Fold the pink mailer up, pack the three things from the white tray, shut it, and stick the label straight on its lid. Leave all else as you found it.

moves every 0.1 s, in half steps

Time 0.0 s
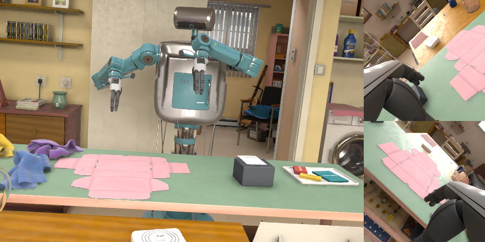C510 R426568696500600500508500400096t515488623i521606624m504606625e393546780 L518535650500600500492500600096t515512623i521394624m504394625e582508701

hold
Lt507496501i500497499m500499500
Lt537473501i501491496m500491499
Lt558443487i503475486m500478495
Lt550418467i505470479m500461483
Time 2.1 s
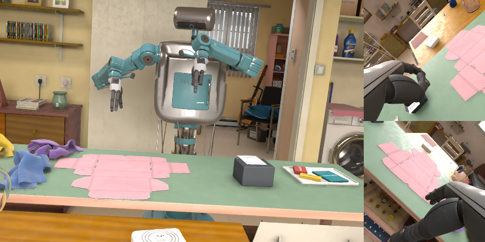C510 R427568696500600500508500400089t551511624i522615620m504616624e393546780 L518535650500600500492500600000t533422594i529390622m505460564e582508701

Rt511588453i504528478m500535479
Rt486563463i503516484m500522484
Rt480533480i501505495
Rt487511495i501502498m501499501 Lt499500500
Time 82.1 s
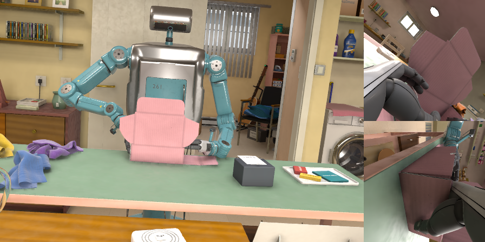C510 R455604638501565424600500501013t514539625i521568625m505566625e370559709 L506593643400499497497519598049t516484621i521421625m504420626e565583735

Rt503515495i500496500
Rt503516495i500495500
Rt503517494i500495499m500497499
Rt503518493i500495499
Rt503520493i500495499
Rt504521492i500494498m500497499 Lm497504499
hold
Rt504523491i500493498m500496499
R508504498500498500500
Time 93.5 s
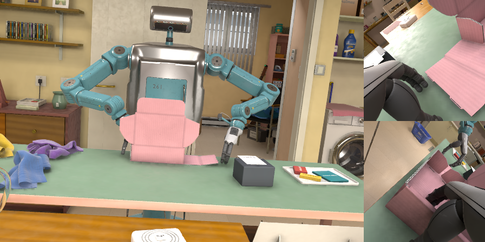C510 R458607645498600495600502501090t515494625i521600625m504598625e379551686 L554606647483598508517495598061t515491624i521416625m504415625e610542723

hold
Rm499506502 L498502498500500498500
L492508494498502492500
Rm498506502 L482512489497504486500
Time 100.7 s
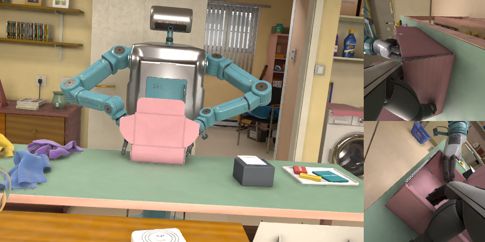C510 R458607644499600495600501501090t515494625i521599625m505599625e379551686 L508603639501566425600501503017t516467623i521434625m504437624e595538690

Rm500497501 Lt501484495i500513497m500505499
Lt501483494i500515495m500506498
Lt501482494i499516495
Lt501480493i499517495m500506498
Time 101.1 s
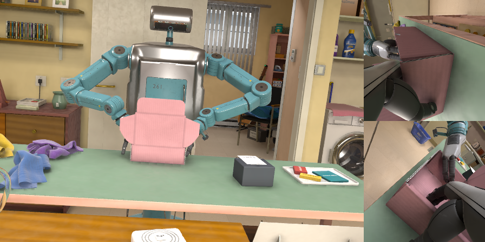C510 R458607644499600495600501501090t515494625i521600625m504599625e379551686 L509603639501565424600500502017t516467623i521434625m504437624e595538690

Rm499498500
Lt501478492i500517495m501507498
Li499518494m501507497
Lt501476491i499519494
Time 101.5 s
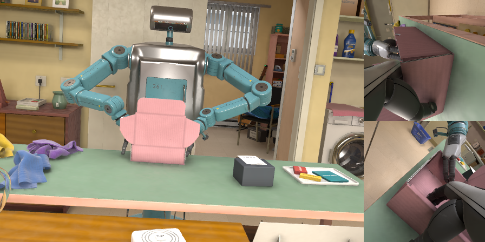C510 R458607644499600495600501501090t515494625i521600625m504599625e379551686 L509603639502565424600500502016t517467624i521434625m504438624e595538690

hold
Lt501475490i500519493m500508497
Rm501499501 Lt501473489i499520493m500509497
Lt501473488i499520493m500509497
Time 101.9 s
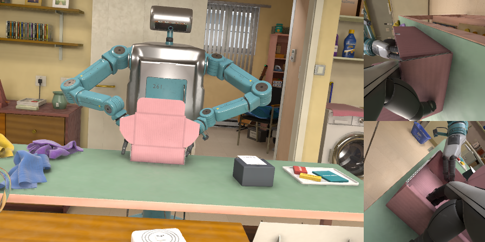C510 R458607644499600495600501501089t515494625i521600625m504597625e379551686 L509603639502565424600500502009t516464623i521440624m504441624e595538690

Lt500477491i499515495
Rm500502500 Lt500482492i500510496
Lt501480492i500510496
Rm500503500 Lt502476488i500513494m501507496
L498500502
Rm500504500 Lt502474488i499516494m500510497
Lm500510497
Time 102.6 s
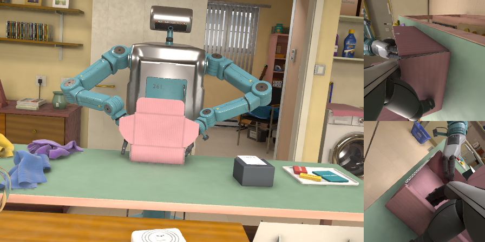C510 R458607644499600495600501501089t515494625i521600625m504597625e379551686 L509603639502564424600500502004t516461622i521443624m504442624e595538690

Rm500505500 L498500500
Lt501476489i499513494m501509496
Rm500505500 Lt500482493i499509496m500506497
hold
L500504500498500500500t499486495i500507498m500505498
L500510502494500500500t499488496i500505498m500504498
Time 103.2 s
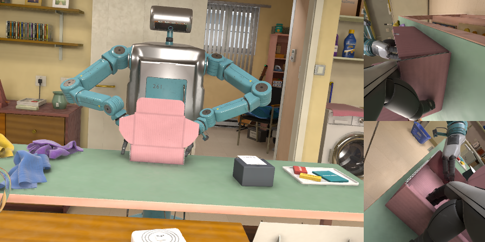C510 R458607644499600495600501501091t515494625i521600625m504600625e379551686 L509603639502564423600500502005t515462623i521443624m504443624e595538690

Rm499503500 L500516502494498500500t499490497i500504499
L502520502496498500500t500489496
L502522500t501488496
Rm500501501 L502524500t503487495i500506497m501503499
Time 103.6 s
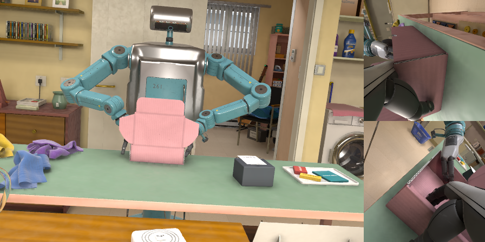C510 R458607644499600495600501501091t515494625i521600625m503601625e379551686 L509604639502562422600500503005t513463623i521443624m504443624e595541692

L502526500
L502526500t504488496i500505498
Rm501500500 Lm500502499
L504524500
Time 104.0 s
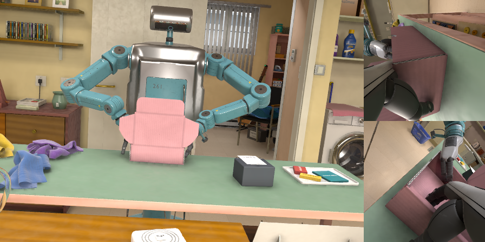C510 R458607644499600495600501501091t515494625i521600625m504601626e379551686 L509605639502563423600500503005t512463623i521444624m504443624e594541691

Lt504488496
hold
Rm500499500 Lt505489497i500504499
Rt500502500i500496500m500498500 L504520500t504492498i500503499
Rt500508500i500490500m500492500 L506506500t501497500i500501500m500501500
Rt500511500i500487500m500488500 L508492500t500501500i500499500m500499500
Rt500510499i500487500m500487500 L506490498i500499500m500499500
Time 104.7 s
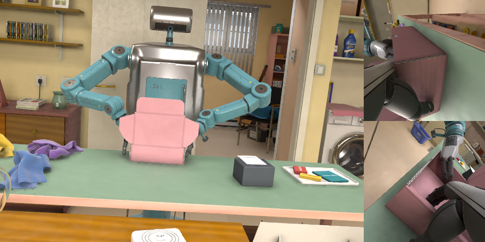C510 R458607644499600495600501501077t515501625i521591625m504596625e379551686 L509604639502564423600500503007t512464624i521442625m504441625e595540691

R498498500t500510499i500487500m500488500 L504488498496500500500t499502499i500499499m500498499
R498476504500502502500t500511499i500487500m500488500 L502472502504498500500t500503500i500499500
R500448504500506500500t500512500i500488500m500488500 L500448504512496501500t500507500i500494500m500494500e507448480
R502418506502508500500t500511500i500490500m500488500 L496420506520494501500t502513501i500487501m500488501e505418468
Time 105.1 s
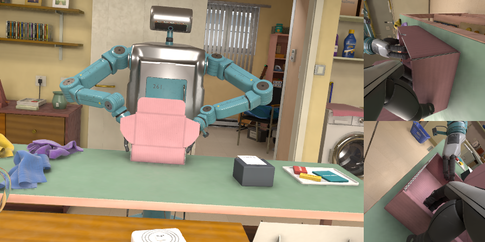C510 R458602645499600495600501499049t515514624i521576625m504580625e377550686 L510598639503566425600500504013t512467623i521439624m504439624e596535690

R498402510502510500500t500510500i500496500m500489500 L498404504526492501500t502517501i500482501m500483501
R489394512502512500500t500502500i500496500m500495500 L510404500532492501500t502519501i500480501m500482501
R475400511502512500500t500502500m500497500 L526418493534492502500t502520500i500480500m500481500
R444426509502512500500t500502500 L555448478534490504500t501520500i500481500m500482500
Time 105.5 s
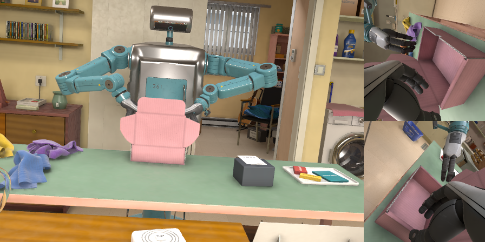C510 R456581647498600496600502491034t516521624i521570625m504571625e372541685 L512580640506580440600499510057t514488624i521416626m504417625e598514686

R418458508502512498500m500498500 L576478465532490503500t501516501i500482500m500482500
R420482506502510498500t500501500m500499500 L572494465526492503500t500518499i500488500m500482501
R438494505502506500500t500502500i500499500 L553498472518494503500i500492499m500488500e496436506
R450498504502504500500t500507499i500495499m500498499e485488519 L545500478516494503500i500496499e484438497
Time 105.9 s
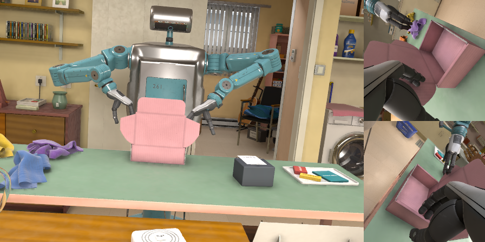C510 R440575648498600497599501484031t516523624i521569625m504569625e362535695 L525577634507589456599500515096t515510624i521397625m504395626e600498690

R450498502502504500500t500501500i501500500m500499500e472476533 L543502478514494503500e480444495
R446498504502506500500m500501500 L547500474514494501500e492470502
R444496503500506500500 L549500474516494501500
R444498505500506500500 L551502476518496503500
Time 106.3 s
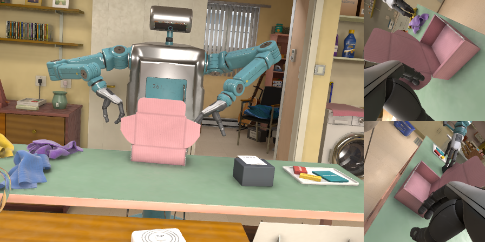C510 R429575649499600498598501481029t515525624i521568625m504569625e356529702 L535577630508593465598499519096t515512623i521395624m504394625e599493690

R440496503500506500500 L553502474518496505500e531562521
R422496504502508500500 L568502467520494505500e523558517
R402496506502510500500 L586504460526492505500
R392494507502510500500 L594504456528492507500
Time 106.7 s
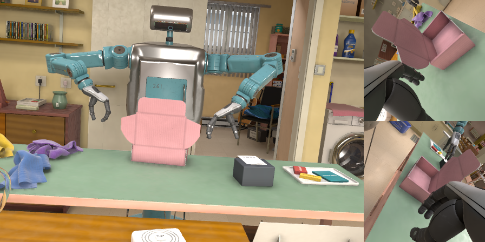C510 R413574650499600499597501475029t515525624i522569625m504570625e351521713 L549578623505598480597499523096t515512623i521394624m504394625e604505693

R392494507502510500500 L592504454528492507500
R406494506502510500500 L582502460524492507500
R424494505502508500500 L568502467520492505500
R454496502 L541502480512496503500
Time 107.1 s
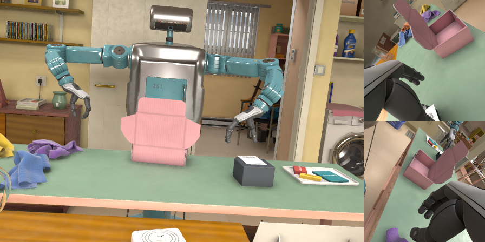C510 R394572652499600500595501469030t515525624i522569625m504570625e348512722 L566578616500600498596501528096t515512623i521395624m504394625e599511688

R482500501 L516500491
hold
hold
hold
